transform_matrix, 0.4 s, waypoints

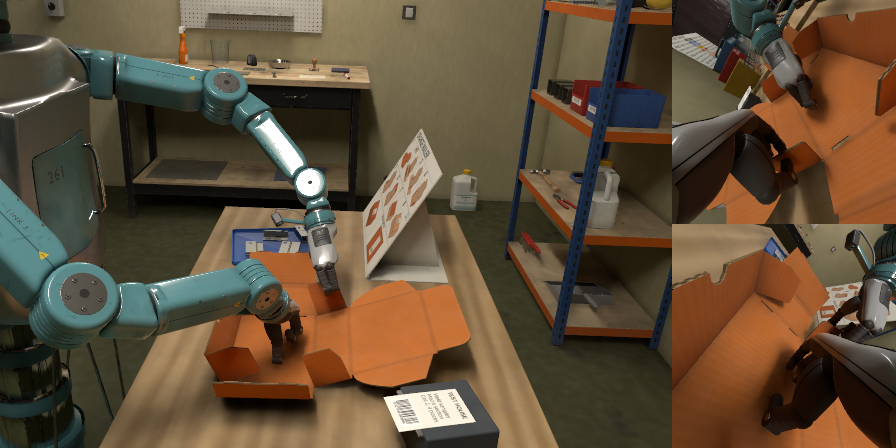R 512 -25 0, 17 -1 -98, 25 97 3, 26, tips 17 18 106, 16 75 108, 6 43 74. L 583 100 56, 22 0 -98, -18 98 -4, 0, tips 17 -35 107, 20 -49 106, 6 -47 67. Base. Camera 596 -995 657, 0 93 -38, 100 2 4
right matrix: -0.953 0.251 0.172 0.512 0.253 0.967 -0.011 -0.025 -0.169 0.033 -0.985 0.000; gripper: 0.026; thumb: 0.017 0.018 0.106; index: 0.016 0.075 0.108; middle: 0.006 0.043 0.074
left matrix: -0.960 -0.175 0.218 0.583 -0.179 0.984 0.002 0.100 -0.215 -0.037 -0.976 0.056; gripper: 0.000; thumb: 0.017 -0.035 0.107; index: 0.020 -0.049 0.106; middle: 0.006 -0.047 0.067
base: 0.000 0.000 0.000

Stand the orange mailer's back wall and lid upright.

right matrix: -0.953 0.248 0.172 0.511 0.252 0.968 0.000 -0.028 -0.166 0.043 -0.985 -0.014; gripper: 0.027; thumb: 0.016 0.016 0.109; index: 0.016 0.076 0.108; middle: 0.006 0.044 0.074
left matrix: -0.937 -0.174 0.302 0.554 -0.184 0.983 -0.006 0.096 -0.296 -0.061 -0.953 0.055; thumb: 0.020 -0.052 0.097; index: 0.023 -0.037 0.099; middle: 0.006 -0.046 0.064
